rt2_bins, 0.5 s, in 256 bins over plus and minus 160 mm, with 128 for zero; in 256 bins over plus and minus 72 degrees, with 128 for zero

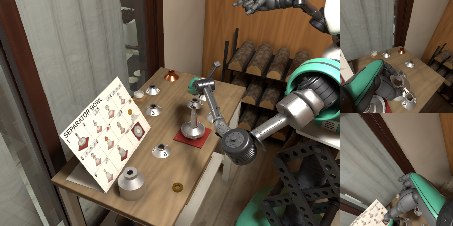R 456 -56 1343, 50 80 -33, 84 -54 -5, 72, tips 15 -12 123, 15 105 124, 6 44 75, -10 40 66, -21 39 60. L 509 105 1000, -5 -65 -76, -100 7 1, 23, tips 15 -21 124, 15 -72 125, 6 -45 63, -10 -43 56, -22 -42 51. Base. Camera -147 1136 1846, 50 -60 -63, -77 -63 -2

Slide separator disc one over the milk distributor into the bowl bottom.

0 128 128 128 128 128 128 65 128 128 128 128 128 128 128 128 128 128 128 128 128 128 128 116 203 131 128 128 120 235 128 128 128 128 128 128 128 128 128 128 128 128 128 128 128 128 128 128
